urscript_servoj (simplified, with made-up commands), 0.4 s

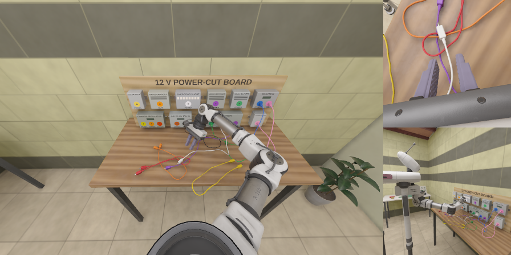R joints 47 81 -85 86 111 -95 -93, 738 44 888, -34 37 -86, 72 69 1, 27. Torso joints 637. Base. Camera 255 4 1438, 76 4 -65, 6 -100 0
servoj([0.8151, 1.4084, -1.4872, 1.4964, 1.9292, -1.6647, -1.6218])
rq_move(192)
set_torso([0.637])
set_base([0.000, 0.000, 0.0000])

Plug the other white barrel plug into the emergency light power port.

servoj([0.7704, 1.4067, -1.5152, 1.5604, 1.9247, -1.6706, -1.6580])
set_base([0.000, 0.000, 0.0002])
